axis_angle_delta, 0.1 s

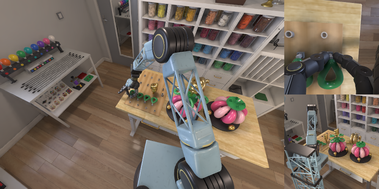R 576 459 50, -26 17 -95, 20 97 12, 4, tips 0 -16 176, 30 105 172, 0 11 178, -30 108 169. Base. Camera 13 221 848, 59 14 -79, 22 -97 0

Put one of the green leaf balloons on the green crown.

position: 0.0 -0.5 2.3; rotation: -0.30 0.92 0.26 0.1; gripper: 0.0; thumb: 0.0 0.5 -0.2; index: 0.0 0.4 -0.3; middle: 0.0 -0.8 -0.3; ring: 0.0 -0.8 0.5
base: 0.0 0.0 0.0
